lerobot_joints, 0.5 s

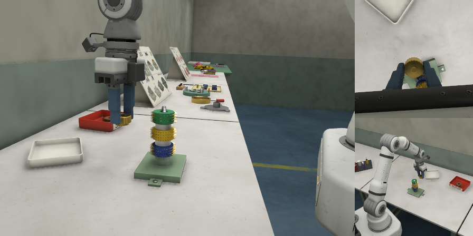R joints -19 31 105 0 44 -165, 554 174 111, 0 0 -100, 7 -100 0, 36. Torso joints 478. Camera 196 607 254, 45 -86 -25, -88 -47 4
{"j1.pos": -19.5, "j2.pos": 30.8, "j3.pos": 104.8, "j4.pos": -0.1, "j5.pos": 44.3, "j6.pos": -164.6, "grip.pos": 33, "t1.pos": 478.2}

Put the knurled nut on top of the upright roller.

{"j1.pos": -19.9, "j2.pos": 16.1, "j3.pos": 116.2, "j4.pos": -0.1, "j5.pos": 48.2, "j6.pos": -166.1, "grip.pos": 0, "t1.pos": 478.1}
